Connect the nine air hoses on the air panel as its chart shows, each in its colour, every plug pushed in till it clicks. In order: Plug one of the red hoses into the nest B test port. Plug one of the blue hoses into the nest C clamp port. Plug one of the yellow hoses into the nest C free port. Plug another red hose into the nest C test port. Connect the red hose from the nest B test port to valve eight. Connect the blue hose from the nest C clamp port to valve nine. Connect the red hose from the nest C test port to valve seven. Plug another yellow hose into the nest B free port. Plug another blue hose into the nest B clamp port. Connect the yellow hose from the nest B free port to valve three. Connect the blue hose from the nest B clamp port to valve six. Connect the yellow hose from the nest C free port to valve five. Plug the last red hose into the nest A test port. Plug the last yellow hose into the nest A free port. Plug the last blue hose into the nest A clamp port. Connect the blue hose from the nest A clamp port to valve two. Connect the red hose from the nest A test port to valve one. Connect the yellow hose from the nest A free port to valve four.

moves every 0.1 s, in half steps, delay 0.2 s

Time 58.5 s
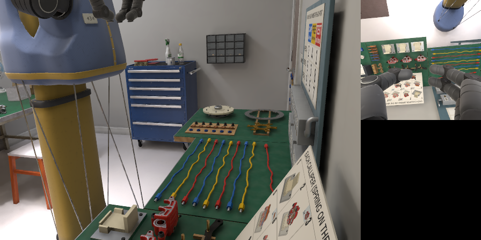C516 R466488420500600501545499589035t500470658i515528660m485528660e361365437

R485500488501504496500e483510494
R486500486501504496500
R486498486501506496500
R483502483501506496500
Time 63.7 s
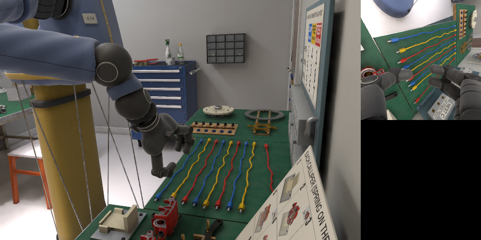C516 R498584443532578553550438560035t500470658i515528660m485528660e366486404

R541508538492490505500e577496500
R540506536490490505500e574490501
R537504533490490505500e571488503
R534502529490490505500e573484503
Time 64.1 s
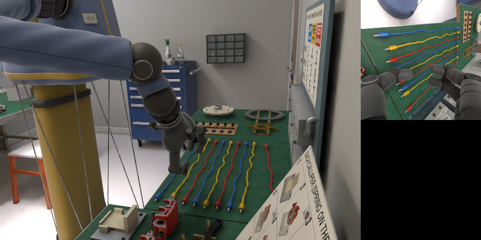C516 R507587451525582552547443567035t500470658i515528660m485528660e382485404

R533500525488490504500e571478505
R531498520487490506500e570474506
R528498517487490506500e567472508
R525496513485492505500e563472508
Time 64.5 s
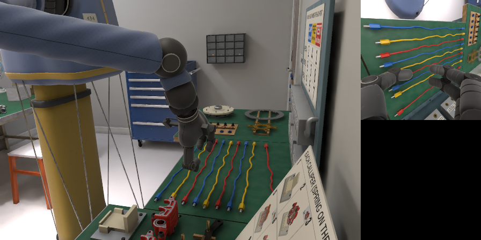C516 R514588456519586547544450575035t500470658i515528660m485528660e396480405

R524492509485492505500e556472510
R521492506485492505500e553472511
R520492503485492505500e555472512
R519490501485492505500e553468513
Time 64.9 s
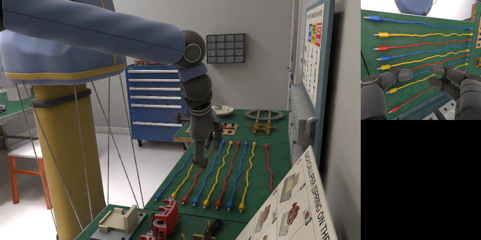C516 R520588458513591539541459582035t500470658i515528660m485528660e408474407

R518488496486494503500e549466511
R517486494486494503500e545466512
R514488492485494505500e546468515
R514486492485494505500e543470516
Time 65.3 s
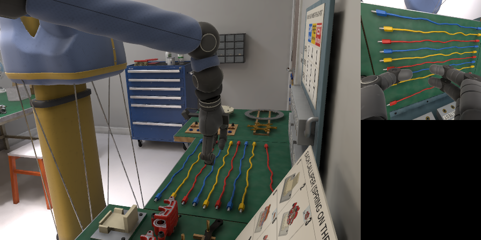C516 R524586457508595531537469587035t500470658i515528660m485528660e418466410

R514484490486496503500e540472513
R512484490486496503500e538470514
R513482488487496502500
R510484489487496502500
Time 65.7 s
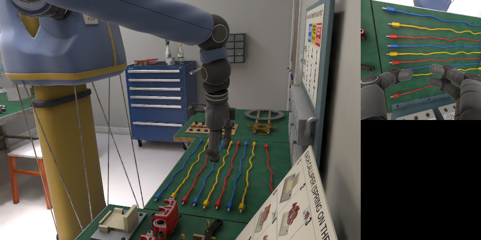C516 R527584454504598521535478591035t500470658i515528660m485528660e426459413

R509484488488498504500e531474514
R510484489489498502500e532468516
R510482489489496502500e529472515
R506482489489496502500e525478513
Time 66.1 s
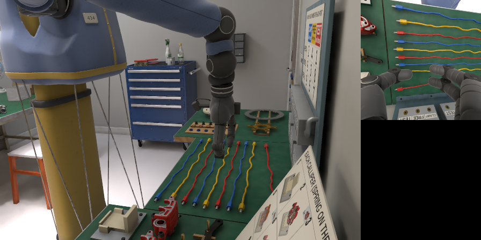C516 R529581450502599513533487594035t500470658i515528660m485528660e431453415

R506484489491498501500e521480512
R508484490491498501500
R505486491493498502500
R502488494493498502500
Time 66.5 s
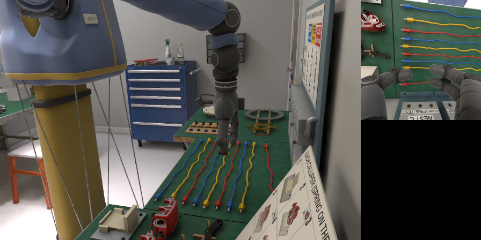C516 R531578447501600506531494595035t500470658i515528660m485528660e435447417

R502490494e512492507
R503490497496500501500e511490506
R503490499496500501500e511494506
R500494500e509498505
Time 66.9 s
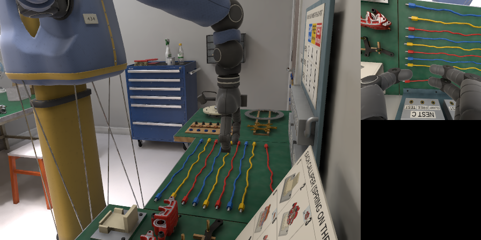C516 R532577445500600502530498595035t500470658i515528660m485528660e437445419

hold
hold
R499496502
hold
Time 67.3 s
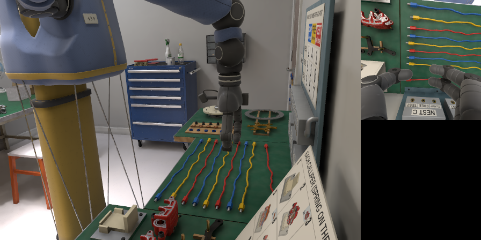C516 R533576444500600500530500595035t500470658i515528660m485528660e437444419

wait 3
R510508497498500495500t500506500i500495500m500495500
R522522491494500487500
R543546482491500478500i500495500m500495500
R561564473490500469500t500503500i500495500m500495500
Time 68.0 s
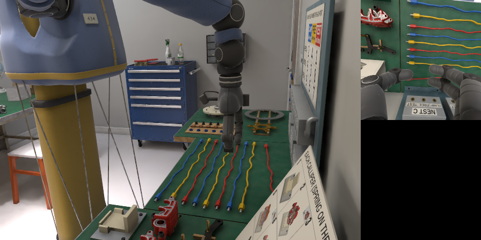C516 R535578443504600499530500595027t500475658i515524660m485524660e437446419

R574578467488500462500i500495500m500495500
R576580468487500459500t500502500i500496500m500496500e488570491
R573578469487500459500t500503500e492570497
R568570472487500461500t500499500e489572496
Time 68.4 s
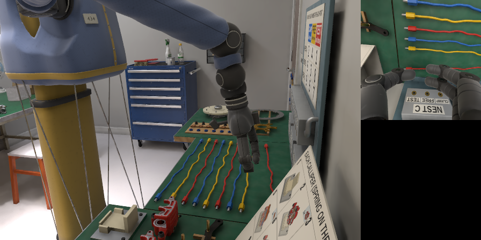C516 R551595436527596492530500596019t500478659i515519660m485519660e436458418

R548550479490500469500t500502498i500497498m500497498e492562499
R528532489493500478500t500502500i500499500m500499500e494546500
R517506494t500503499i500498499m500498499
R504504501t500505498i500496498m500496498
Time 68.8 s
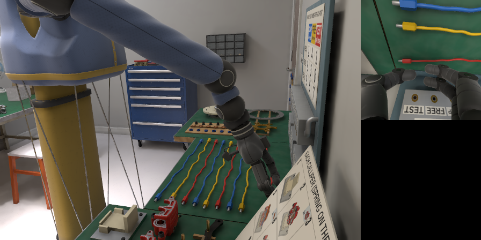C516 R562606431545588485530501596014t500480658i515517659m485517659e436468418

Rt500501501i500501501m500501501
Ri500502501m500502501
hold
hold
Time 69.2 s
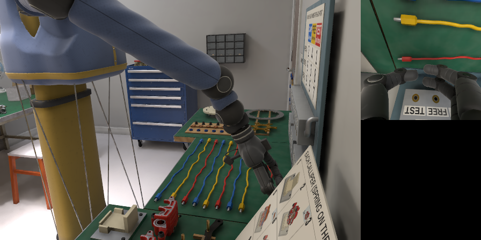C516 R563607431547587485530501596012t500482658i515516660m485516660e435470418

hold
hold
R501496503
hold
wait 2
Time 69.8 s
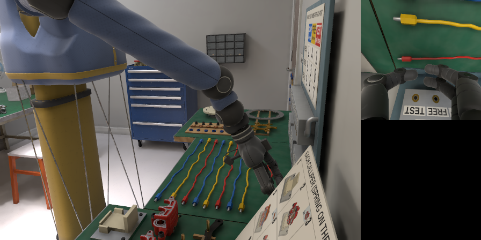C516 R563607431547587485530500596013t500482659i515517660m485517660e435470418

R522512497501500498500
R542528490
R539534491
R528528493
R514520497
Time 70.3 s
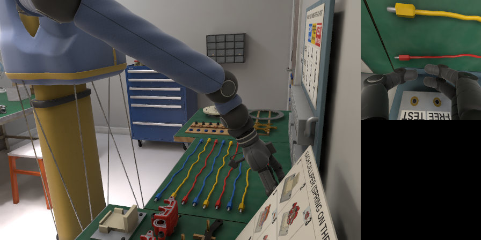C516 R569611429548587486529500596013t500482659i515517660m485517660e441474421

R505512498
R499508502
R496506505
R492502505e501504503
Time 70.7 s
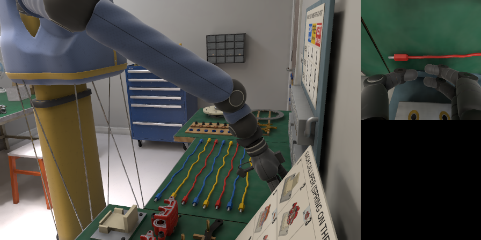C516 R572616428548587485530500596013t500482659i515517660m485517660e443478423

R487498506
R478496509
R467498514
R461496513
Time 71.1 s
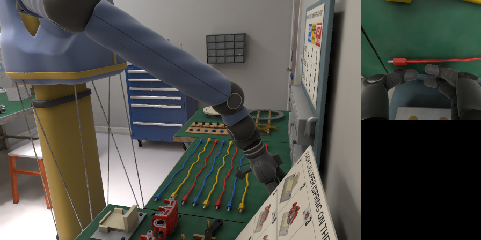C516 R570617429548586485530500596013t500482659i515517660m485517660e441477422

R463496514e479498488
R463496514e483496489
R465496513
R472496511
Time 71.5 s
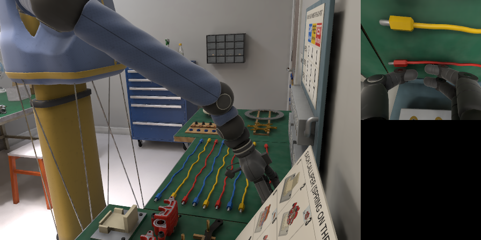C516 R562617431548586485530500596013t500482659i515517660m485517660e436476419

R482496508
hold
R497498503
hold
